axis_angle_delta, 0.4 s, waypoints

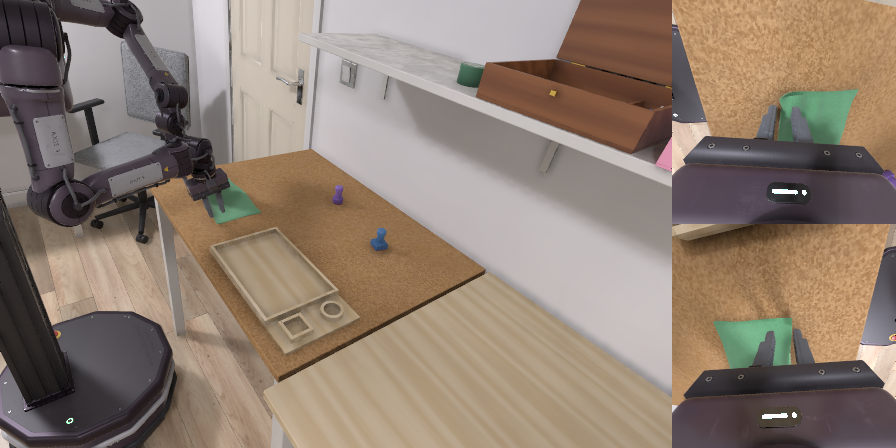R 430 -112 40, 21 0 -98, -98 1 -21, 26. L 431 109 39, 21 0 -98, 98 -1 21, 21. Base. Camera 51 -1122 709, 54 64 -54, 80 -58 11

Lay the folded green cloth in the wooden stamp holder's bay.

right position: 0.0 0.1 2.5; rotation: 0.05 1.00 0.00 5.2
left position: 0.0 0.1 2.5; rotation: 0.01 1.00 -0.02 5.3; gripper: 2.6
base: 0.0 0.0 0.0
